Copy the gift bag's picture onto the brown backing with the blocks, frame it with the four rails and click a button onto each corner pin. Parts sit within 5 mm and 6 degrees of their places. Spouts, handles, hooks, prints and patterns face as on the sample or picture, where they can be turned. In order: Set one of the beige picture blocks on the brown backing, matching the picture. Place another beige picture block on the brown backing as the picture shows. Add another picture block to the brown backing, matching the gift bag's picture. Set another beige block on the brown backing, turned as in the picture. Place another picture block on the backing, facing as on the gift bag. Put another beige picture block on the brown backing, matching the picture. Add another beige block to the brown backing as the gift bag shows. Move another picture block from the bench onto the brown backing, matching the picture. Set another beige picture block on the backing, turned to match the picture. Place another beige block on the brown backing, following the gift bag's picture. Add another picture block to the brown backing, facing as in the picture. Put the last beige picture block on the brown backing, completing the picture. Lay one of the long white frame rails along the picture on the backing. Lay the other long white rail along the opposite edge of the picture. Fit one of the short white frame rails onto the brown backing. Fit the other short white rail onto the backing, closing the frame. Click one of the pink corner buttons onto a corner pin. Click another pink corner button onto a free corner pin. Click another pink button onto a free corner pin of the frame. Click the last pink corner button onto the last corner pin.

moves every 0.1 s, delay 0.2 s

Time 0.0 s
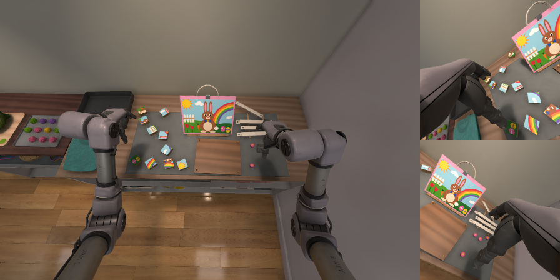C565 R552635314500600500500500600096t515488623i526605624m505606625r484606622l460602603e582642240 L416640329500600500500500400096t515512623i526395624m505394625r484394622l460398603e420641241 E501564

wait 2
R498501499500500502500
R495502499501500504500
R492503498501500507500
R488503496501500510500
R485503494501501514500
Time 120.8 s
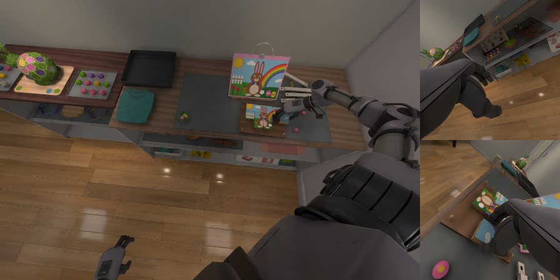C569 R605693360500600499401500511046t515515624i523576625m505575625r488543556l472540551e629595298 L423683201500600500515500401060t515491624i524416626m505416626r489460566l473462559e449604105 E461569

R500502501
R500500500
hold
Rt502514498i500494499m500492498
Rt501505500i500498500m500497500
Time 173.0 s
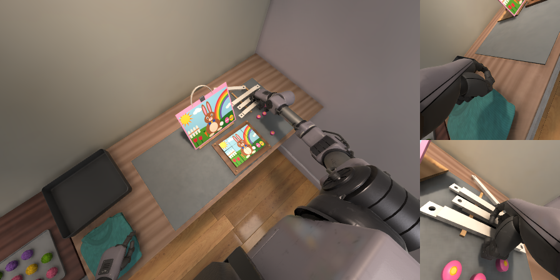C569 R569702389492599509446488583019t516523608i523570610m505543574r489540566l473538560e605629291 L423683201501600499515499401000t533422594i526390622m505460564r489463558l473464554e451607106 E461569

Ri500495500
Ri500495500
Ri500495500
Rt500501500i500495500
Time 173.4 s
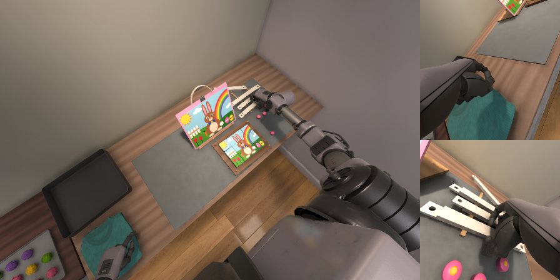C569 R569702389492599509446488583012t516527608i523565610m505543574r489540566l473538560e605629291 L423683201501600499515499401000t533422594i526390622m505460564r489463558l473464554e451607106 E461569

Rt500499499i500498499
Rt501503499i500497498m500500498r500500498l500500499
Rm500500497r500500497l500500498
Rt501506499i500495498m500500497r500500497l500500497
R500493500t500506498m500500497r500500497
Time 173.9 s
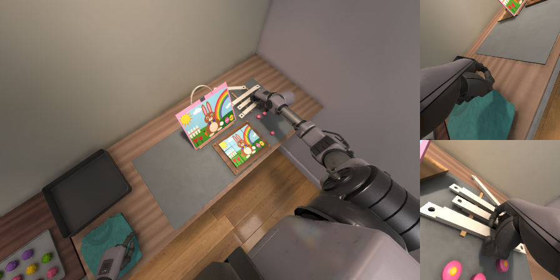C569 R569702389492599509446488583011t516526608i522562610m505543574r489540566l473538559e605629291 L423683201501600499515499401000t533422594i526390622m505460564r489463558l473464554e451607106 E461569

R500482500t500507498i499493497m500500497r500500497l500500498
R500472496t500508497i499492496m500500497l500500498
R499466488t501508497i499491496m500500497r500501498l500500498
R497472473500501500500
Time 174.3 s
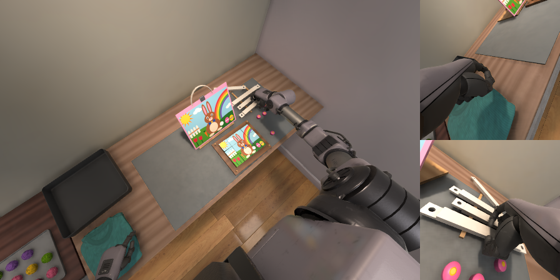C569 R569698389492599509446488583010t515527608i522562610m505543569r489540562l473538556e608628291 L423683201501600499515499401000t533422594i526390622m505460564r489463558l473464554e451607106 E461569

R494483456t501510496i499490495m500501498r500501498l500501498
R491491443500502500500
R490493440t501511496i499489494m500501498r500501498l500501498
R490492440499502501500
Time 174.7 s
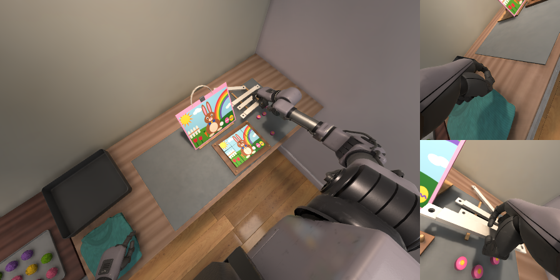C569 R568687379492599510447488584010t515527608i522562610m505544566r488541559l473538554e623618286 L423683201501600499515499401000t533422594i526390622m505460564r489463558l473464554e451607106 E461569

R492494441t502511496m500501498r500501498l500501499
R492496440499501501500
R492499440499502501500
R491501440
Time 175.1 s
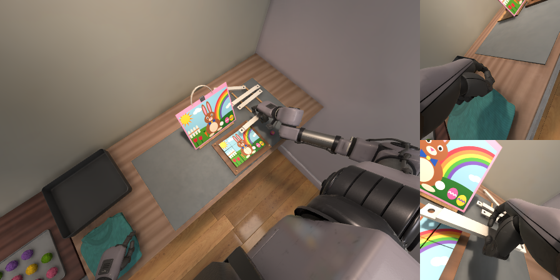C569 R564684354493599510450488585011t515527609i522562610m505545564r488542557l473539552e635606277 L423683201501600499515499401000t533422594i526390622m505460564r489463558l473464554e451607106 E461569

R492505440500502500500
R492508441
R492510445499501500500
R493511452499501500500
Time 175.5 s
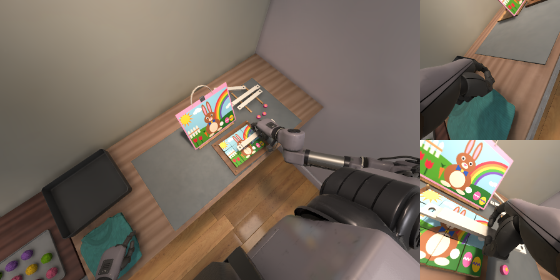C569 R562684332492599510451488586011t515527609i522562610m505545563r488542556l472540552e639608260 L423683201501600499515499401000t533422594i526390622m505460564r489463558l473464554e451607106 E461569

R494510463500501500500
R496507475
R499503489
R501500498
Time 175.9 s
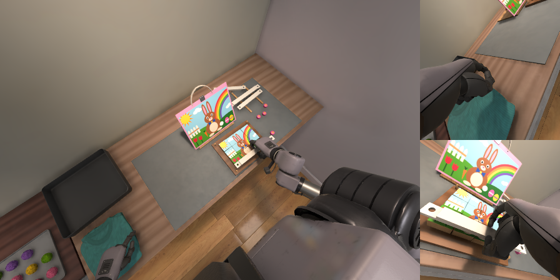C569 R559688308493599510454488588011t516527609i522562610m505545563r488542556l472540552e629619228 L423683201501600499515499401000t533422594i526390622m505460564r489463558l473464554e451607106 E461569

R501500501499500500500
hold
hold
R500505498495501498500
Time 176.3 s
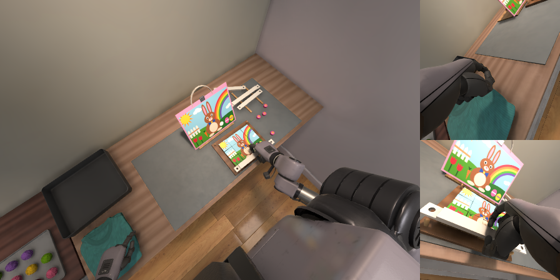C569 R558689305493599510454488588011t516527609i522562610m505545563r488542556l472540552e627619224 L423683201501600499515499401000t533422594i526390622m505460564r489463558l473464554e451607106 E461569

R501510496491501496500
R500512496492500496500
R500511498
R501509499501500501500
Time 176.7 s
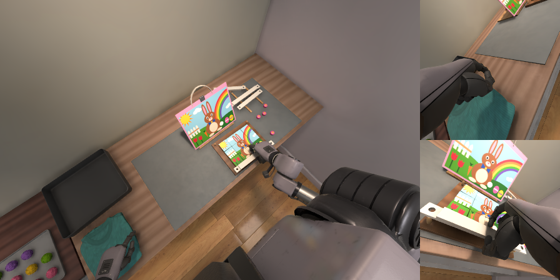C569 R559691304496600504454495589011t516527609i522562610m505545563r488542556l472540552e626621225 L423683201501600499515499401000t533422594i526390622m505460564r489463558l473464554e451607106 E461569

R500507499504500503500
R501506499505500504500
R500506499505500504500
R500505500
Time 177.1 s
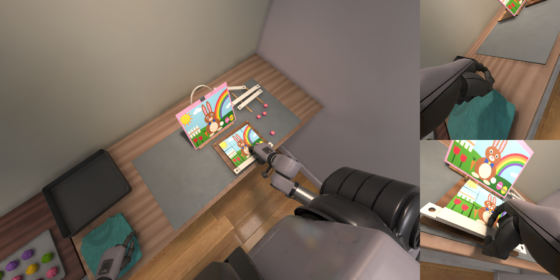C569 R559695304496600503454495589011t515527609i522562610m505545563r488542556l472540552e624623223 L423683201501600499515499401000t533422594i526390622m505460564r489463558l473464554e451607106 E461569

R500502500501500501500
R500500500
hold
Rt501509497i499491496l500501499
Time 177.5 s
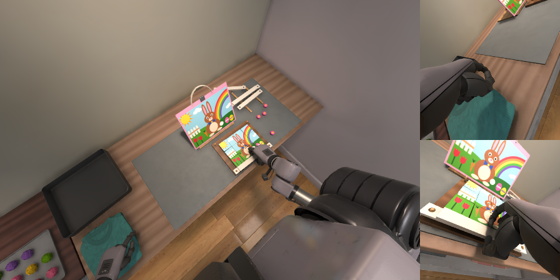C569 R559697304492599507454490588011t515527609i522562610m505545563r488542556l472540552e623623221 L423683201501600499515499401000t533422594i526390622m505460564r489463558l473464554e451607106 E461569

Rt500503499i500497499l500500499
Rt500499500i500501500l500499500
Rl500499501
Rt500498500i500502500
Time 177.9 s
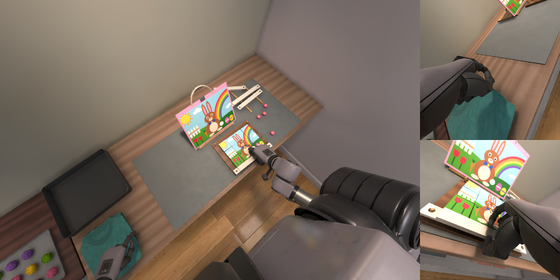C569 R559697304492599508454490588011t515527609i522562611m505545563r488542556l472540551e623622221 L423683201501600499515499401000t533422594i526390622m505460564r489463558l473464554e451607106 E461569

Rt500498500i500505500m500499504r500499504l500499503
Rt500499500i500504499m500498507r500498506l500499505
Rt500501500i500502499m500498508r500498507
R500499500m500500506r500499505l500499504
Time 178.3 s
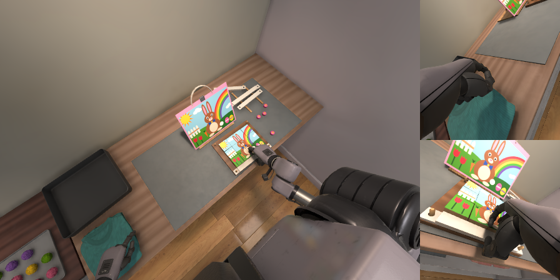C569 R559697304492599507454490588014t515525609i523565610m505544566r488542559l473538553e623622221 L423683201501600499515499401000t533422594i526390622m505460564r489463558l473464554e451607106 E461569

R500492500m500500504r500500503l500499503
R501485500r500500502
R501481500501499500500m500500501l500500501
R500481500
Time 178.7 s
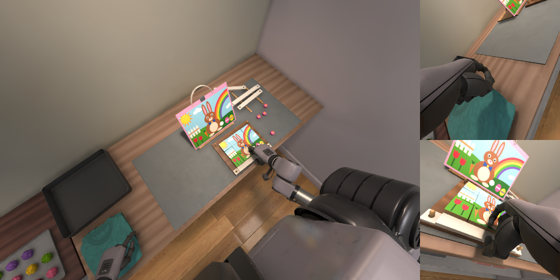C569 R559695304492599508454490588013t515527609i523566610m505543573r489540565l473537559e624622222 L423683201501600499515499401000t533422594i526390622m505460564r489463558l473464554e451607106 E461569

R500487499
hold
hold
hold
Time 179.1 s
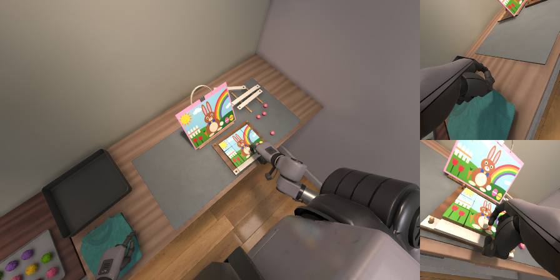C569 R559689303492599508453489588013t515527609i523566610m505543574r489540566l473537559e629617224 L423683201501600499515499401000t533422594i526390622m505460564r489463558l473464554e451607106 E461569

R500500514499500499500t500496500i500504500
R499499529498500498500
R499496544498500498500
R498495551498500498500
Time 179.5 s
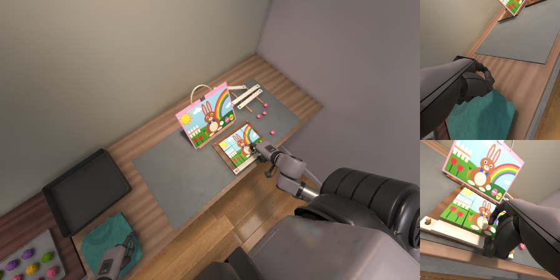C569 R559689307493599507453490588016t515525609i523568610m505543574r489540566l473537559e630617227 L423683201501600499515499401000t533422594i526390622m505460564r489463558l473464554e451607106 E461569

R499495558497500497500t500499500
R498495562497500497500
R498494564497499497500
R498495562498499497500
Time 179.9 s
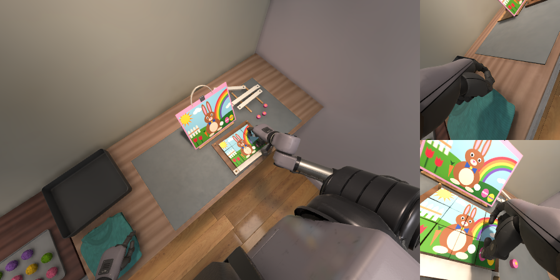C569 R558687329496600503453495588019t515523609i523570610m505543574r489540566l473537559e633618253 L423683201501600499515499401000t533422594i526390622m505460564r489463558l473464554e451607106 E461569

R498496561498500497500
R498498561497500497500
R497501563497500497500
R498503564498500497500
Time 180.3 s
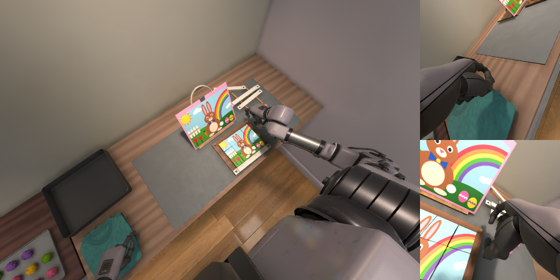C569 R557685352499600500452500588019t515522609i523570610m505543574r489540566l473537559e627620274 L423683201501600499515499401000t533422594i526390622m505460564r489463558l473464554e451607106 E461569

R498506562498500497500
R498509561498500497500
R497510559498500497500
R498512556498500497500
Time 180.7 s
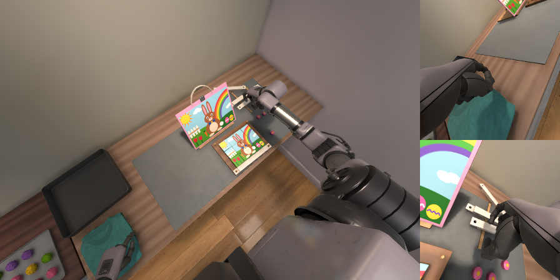C569 R556687382503600494452507587019t515522609i523570610m505543574r489540566l473537559e607630289 L423683201501600499515499401000t533422594i526390622m505460564r489463558l473464554e451607106 E461569

R498511546498500497500
R498510535499500497500
R499507519
hold
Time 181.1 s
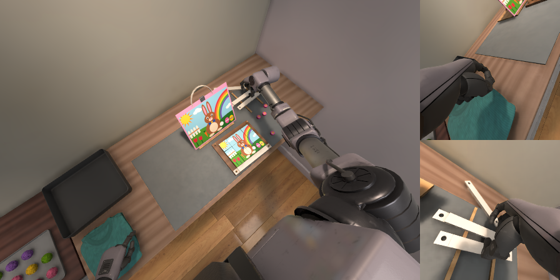C569 R555691403506599490452512587019t515522609i523570610m505543574r489540566l473537559e581628307 L423683201501600499515499401000t533422594i526390622m505460564r489463558l473464554e451607106 E461569

hold
hold
hold
hold
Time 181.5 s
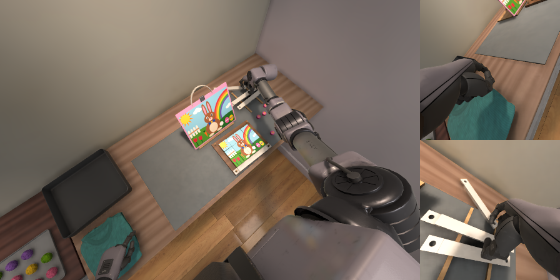C569 R555692406508599490452512587019t515522609i523570610m505543574r489540566l473537559e573624312 L423683201501600499515499401000t533422594i526390622m505460564r489463558l473464554e451607106 E461569

R499510498501500499500
R499519497502500498500
R499524496
R500520497501500499500
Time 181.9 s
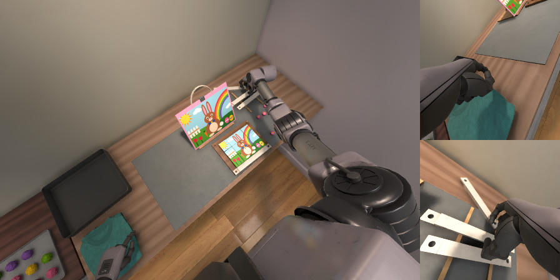C569 R555693406508599491452512587019t515522609i523570610m505543574r489540566l473537559e573625311 L423683201501600499515499401000t533422594i526390622m505460564r489463558l473464554e451607106 E461569

R500512499501500500500
hold
hold
hold
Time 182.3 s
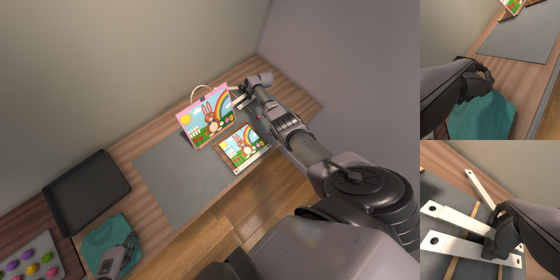C569 R555701405509599493452511587019t515522609i523570610m505543574r489540566l473537559e569625311 L423683201501600499515499401000t533422594i526390622m505460564r489463558l473464554e451607106 E461569

Rt500502500i500498500
Rt500505500i499495500
hold
Ri499495500
Ri499495500
Rt500501500i499495500
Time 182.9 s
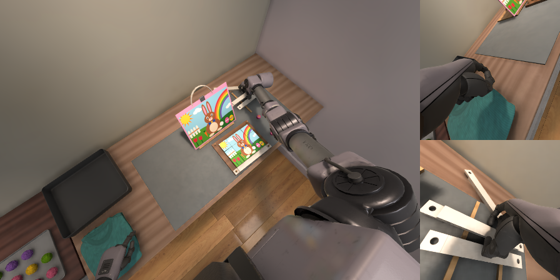C569 R555701405509599493452511587013t515526609i523566610m505543574r489540566l473537559e569626311 L423683201501600499515499401000t533422594i526390622m505460564r489463558l473464554e451607106 E461569

Rt500502500i499495500
Rt500501499i500498499
Rt501505497i500495497m500500498r500500498l500501498
Rt501509496i499492495m500500497r500500497l500500497
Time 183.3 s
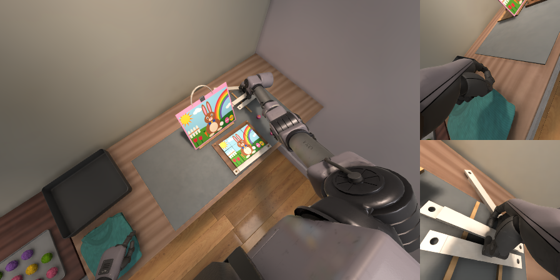C569 R555701405509599493452511587011t515527609i522561610m505543574r489540566l473537559e569626311 L423683201501600499515499401000t533422594i526390622m505460564r489463558l473464554e451607106 E461569

Rt501510496m500500497r500500497
R500500500t501512496i499489495m500500497r500500497l500500498
R500498500m500500497r500500497l500500498
R500486500m500500497r500500497l500500498
R501473498500499500500m500500497r500501497l500500498
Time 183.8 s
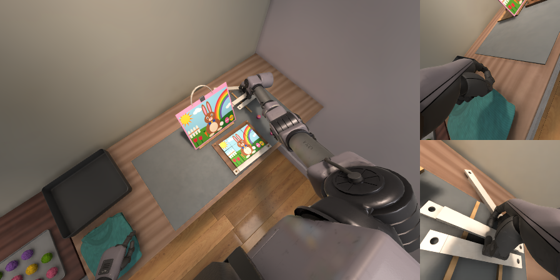C569 R555701405509599493452511587010t515527609i522561610m505543570r489540562l473538556e569626311 L423683201501600499515499401000t533422594i526390622m505460564r489463558l473464554e451607106 E461569

R506463490500494500500
R512459477500488500500t502512495m500500497r500501498l500501498
R519460461500481499500
R522465449499476500500m500500497r500501498l500501498
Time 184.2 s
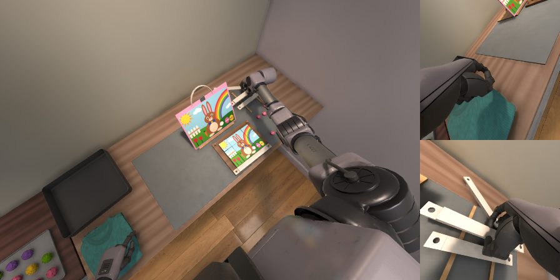C569 R555692403510599494450510586010t515527609i522561610m505544567r488541558l473538554e578628308 L423683201501600499515499401000t533422594i526390622m505460564r489463558l473464554e451607106 E461569

R515470442497477500500
R503476439496482500500
R481493443496496499500m500501499r500501499l500501499
R463506448496509499500
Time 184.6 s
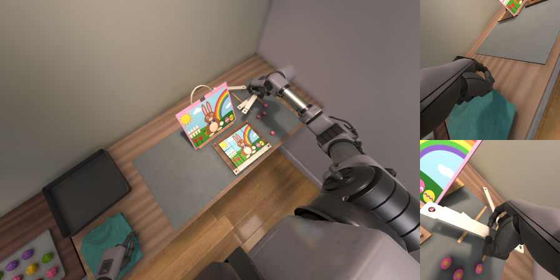C569 R563676384513599497427512567010t515527609i522561610m505544563r488542556l473539551e612618298 L423683201501600499515499401000t533422594i526390622m505460564r489463558l473464554e451606106 E461569

R453516453496516500500
R453519457497518499500
R455523459497518498500
R457526460497517498500
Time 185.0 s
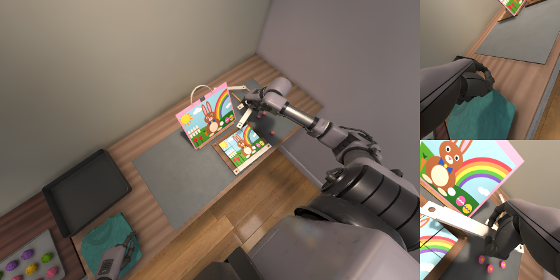C569 R554676364514599493429515569011t515527609i522561610m505544562r488543555l472540551e616623288 L423683201501600499515499401000t533422594i526390622m505460564r489463558l473464554e451607106 E461569

R464524466497514498500
R473520474498510498500
R486511487499505499500
R495504495
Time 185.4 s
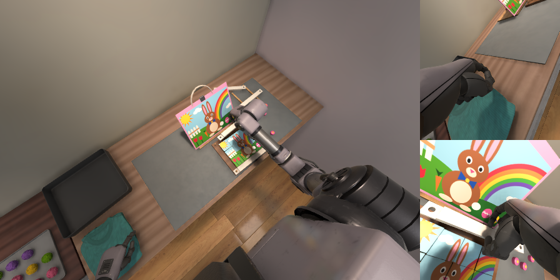C569 R534687345513598484451520585011t515527609i522561610m505545562r488543555l472540551e588647268 L423683201501600499515499401000t533422594i526390622m505460564r489463558l473464554e451607106 E461569

hold
hold
R501503498506500503500
R502505496511501506500
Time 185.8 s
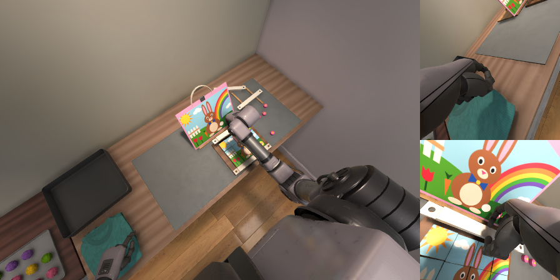C569 R531690341513598483455522587011t515527609i522561610m505545562r488543555l472540551e581650263 L423683201501600499515499401000t533422594i526390622m505460564r489463558l473464554e451607106 E461569

R503508494512501508500
R502508495511501507500
R501508498507500505500
R500508498502500501500
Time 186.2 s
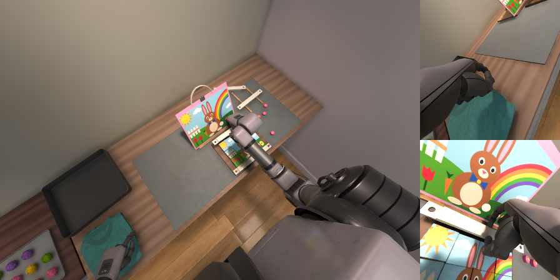C569 R531692340506600494455508589011t515527609i522561610m505545562r488543555l472540551e586649256 L423683201501600499515499401000t533422594i526390622m505460564r489463558l473464554e451607106 E461569

R500507500497500497500
R499507501492500494500
R499507502490500493500
R499507503490500493500
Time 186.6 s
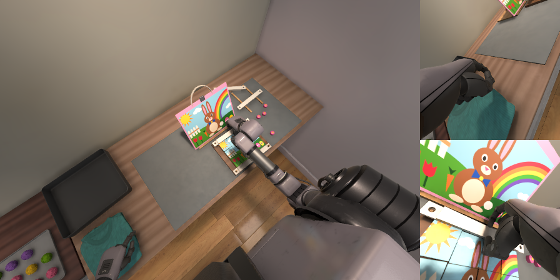C569 R531695339504600498455503589011t515527609i522561610m505545562r488543555l472540551e587649252 L423683201501600499515499401000t533422594i526390622m505460564r489463558l473464554e451607106 E461569

R499504501493500495500
hold
hold
hold
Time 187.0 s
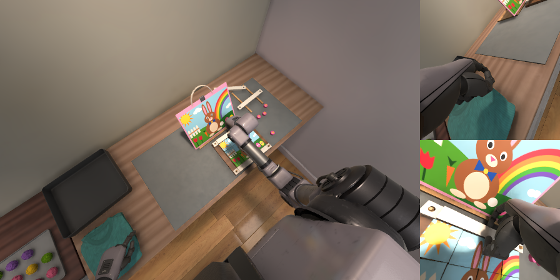C569 R531698340513598486456519588011t515527609i522561610m505545562r488543555l472540551e581650258 L423683201501600499515499401000t533422594i526390622m505460564r489463558l473464554e451607106 E461569

R500500501t501511496i499490495
Rt501505498i500495498
Rt500499500i500501500
hold
Rt500499500
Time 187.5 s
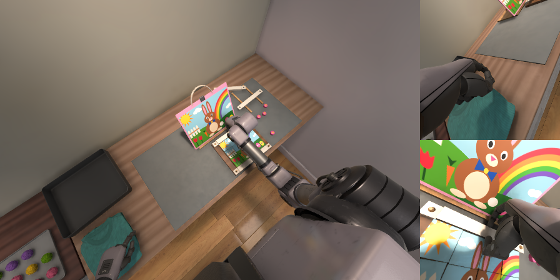C569 R531698340514598485456519588011t515527609i522561610m505545562r488543555l472540551e580650258 L423683201501600499515499401000t533422594i526390622m505460564r489463558l473464554e451607106 E461569

Rt500498500i500505500m500499503r500499503l500499503
Rm500499507r500497506l501498505
R500499500t500500499i500503499m500499509r500498507l500498506
R500492500500500499500t500502499r500499506l500499505
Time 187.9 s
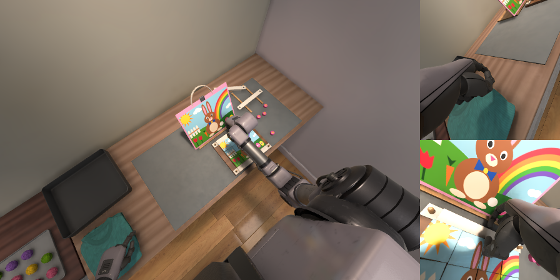C569 R531698340514598485456519588013t515526609i522563610m505544563r488543556l472539551e580650258 L423683201501600499515499401000t533422594i526390622m505460564r489463558l473464554e451607106 E461569

R500484500t500502500m500500504r500500504l500500504
R499479500m500500503r500500503
R500480500
R500487500
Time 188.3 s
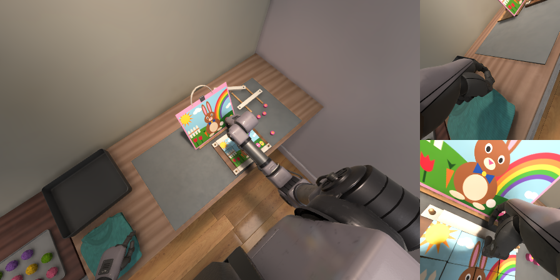C569 R531694340514598486456519588013t515526608i523566609m505543572r489540564l473538558e580650259 L423683201501600499515499401000t533422594i526390622m505460564r489463558l473464554e451607106 E461569

R500495500
hold
hold
R508499512501501501500t500496500i500504500
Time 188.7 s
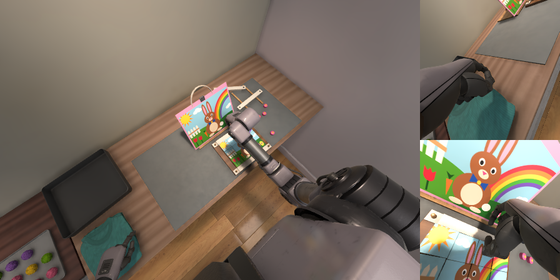C569 R531689340514598486456519588013t515527609i523566609m505543574r489541566l473538559e581650260 L423683201501600499515499401000t533422594i526390622m505460564r489463558l473464554e451607106 E461569

R516499525502502502500i500505500
R525497538503502503500t500496500
R530495545504503503500
R533495551504503504500
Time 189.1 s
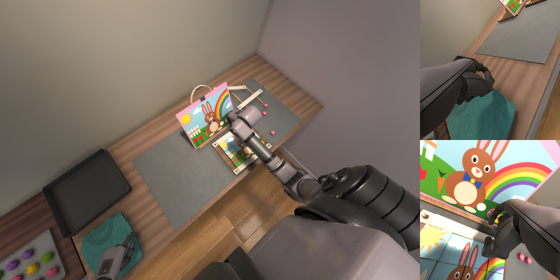C569 R534688344513598487457518588017t515524609i523569609m505543574r489541566l473538559e585648264 L423683201501600499515499401000t533422594i526390622m505460564r489463558l473464554e451607106 E461569

R534496554504502504500
R533498556505499504500
R531502556505496504500
R529506554505494504500
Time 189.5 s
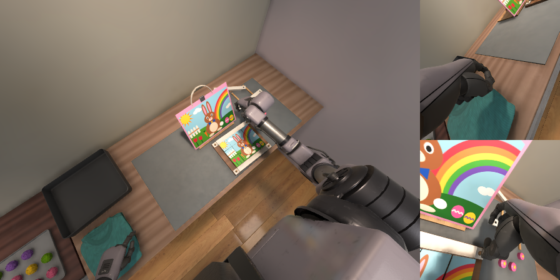C569 R546687365508599491459511591019t515522609i523571610m505543574r489541566l473538559e599638280 L423683201501600499515499401000t533422594i526390622m505460564r489463558l473464554e451607106 E461569

R526509551505492504500
R522511544504493503500
R516511534503495502500
R508507518502497501500
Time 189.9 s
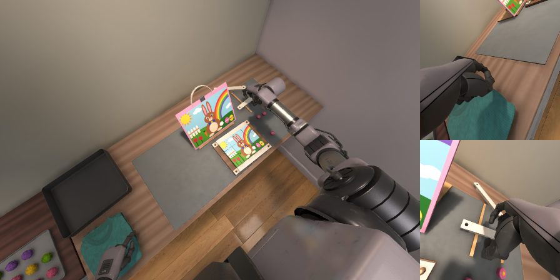C569 R558689388502600497452504587020t515522609i523571610m505543574r489541566l473538559e600630294 L423683201501600499515499401000t533422594i526390622m505460564r489463558l473464554e451607106 E461569

hold
hold
hold
hold
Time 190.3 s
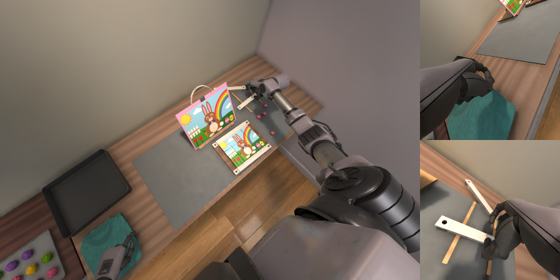C569 R563691398500600500447500585020t515522609i523571610m505543574r489541566l473538559e595628300 L423683201501600499515499401000t533422594i526390622m505460564r489463558l473464554e451607106 E461569

hold
R499501500
hold
hold
hold
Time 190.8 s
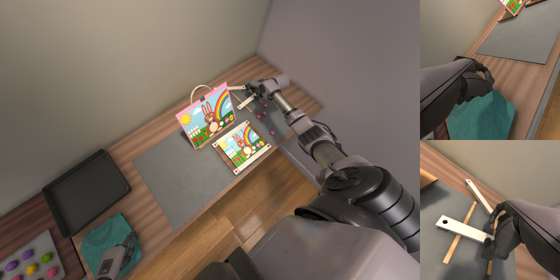C569 R562692398500600500447500585020t515522609i523571610m505543574r489541566l473538559e595628300 L423683201501600499515499401000t533422594i526390622m505460564r489463558l473464554e451607106 E461569

R500510500
R501520499
R501524499
R501521500
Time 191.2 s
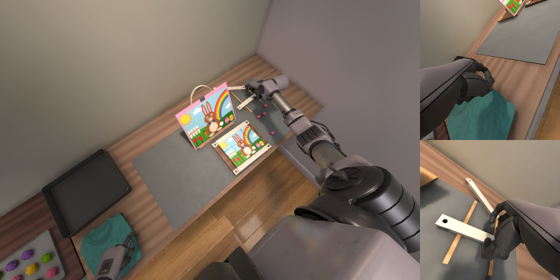C569 R562694398500600500447500585020t515522609i523571610m505543574r489541566l473538559e594629300 L423683201501600499515499401000t533422594i526390622m505460564r489463558l473464554e451607106 E461569

R500513500
hold
R500501500
hold
